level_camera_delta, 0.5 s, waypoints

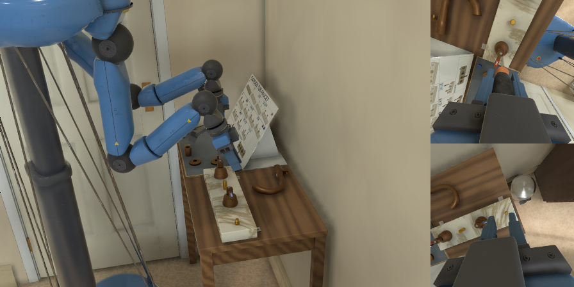R 24 737 1256, 38 93 -2, -4 0 -100, 26. L -39 759 1563, 1 100 0, -93 0 -36, 33. Base. Camera 1009, -3 47 88, 100 6 0

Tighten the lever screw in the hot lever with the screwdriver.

R500500500500500500500 L496500500499386501468 B500500500
